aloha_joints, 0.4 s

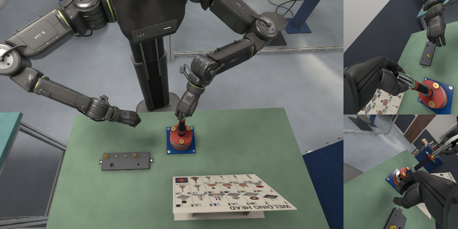R joints 83 74 -124 121 94 -25 -43, 348 -220 204, 0 0 -100, 25 97 0, 14, tips 13 26 104, 20 53 105, 5 52 105, -9 34 55, -18 33 50. L joints 70 33 -80 115 59 -62 28, 455 -14 332, -1 -1 -100, -57 82 0, 21, tips 13 -22 104, 20 -57 105, 4 -55 105, -9 -36 47, -18 -35 43. Torso joints 857. Base. Camera 741 -161 936, -44 15 -89, 37 93 -2
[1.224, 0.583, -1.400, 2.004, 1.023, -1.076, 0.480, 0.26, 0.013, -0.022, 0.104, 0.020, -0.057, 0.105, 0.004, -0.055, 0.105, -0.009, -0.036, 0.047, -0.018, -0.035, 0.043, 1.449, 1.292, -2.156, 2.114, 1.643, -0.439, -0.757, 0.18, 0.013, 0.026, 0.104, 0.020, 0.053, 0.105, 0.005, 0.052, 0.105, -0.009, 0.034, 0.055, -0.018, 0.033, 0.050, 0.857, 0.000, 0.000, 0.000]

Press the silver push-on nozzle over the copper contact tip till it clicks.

[1.187, 0.581, -1.419, 1.982, 0.985, -1.045, 0.470, 0.08, 0.016, -0.053, 0.091, 0.017, -0.039, 0.099, 0.004, -0.040, 0.099, -0.009, -0.035, 0.047, -0.018, -0.035, 0.043, 1.448, 1.288, -2.154, 2.109, 1.651, -0.440, -0.761, 0.17, 0.013, 0.025, 0.104, 0.020, 0.053, 0.105, 0.005, 0.053, 0.105, -0.009, 0.034, 0.055, -0.017, 0.032, 0.049, 0.856, 0.000, 0.000, 0.000]
